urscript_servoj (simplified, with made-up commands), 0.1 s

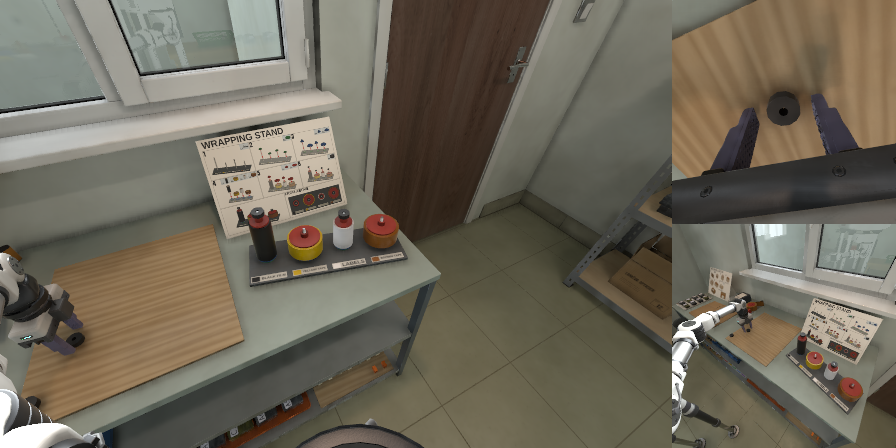R joints -95 85 97 45 88 81 111, 446 657 33, 2 0 -100, 87 50 1, 52. Torso joints 584. Base. Camera 252 17 662, 72 15 -67, 20 -98 0
servoj([-1.6605, 1.4841, 1.6954, 0.7773, 1.5298, 1.4121, 1.9290])
rq_move(134)
set_torso([0.584])
set_base([0.000, 0.000, 0.0000])

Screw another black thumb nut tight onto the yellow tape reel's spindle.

servoj([-1.6566, 1.4676, 1.7016, 0.7666, 1.5361, 1.3955, 1.9338])
set_base([0.000, 0.000, 0.0001])
